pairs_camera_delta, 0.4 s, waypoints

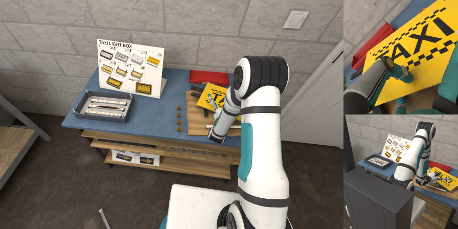R 314 -51 942, 42 -57 71, -10 75 66, 74, tips 0 21 118, 112 -36 129, 34 46 148, -33 46 147, -112 -36 129. Base. Head 8 53. Camera 796, 0 -60 -80

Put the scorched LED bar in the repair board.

position x=-26 y=+38 z=-40 rotation rx=-15.4 ry=-5.8 rz=+4.3 grip=-1 thumb thumb_x=+0 thumb_y=+0 thumb_z=+0 index index_x=+1 index_y=+0 index_z=+0 middle middle_x=+0 middle_y=+0 middle_z=+0 ring ring_x=+0 ring_y=+0 ring_z=+0 little little_x=+0 little_y=+0 little_z=+0 | base forward=+0 left=+0 turn_left=+0.0 | head pan=-0.1 tilt=+0.0
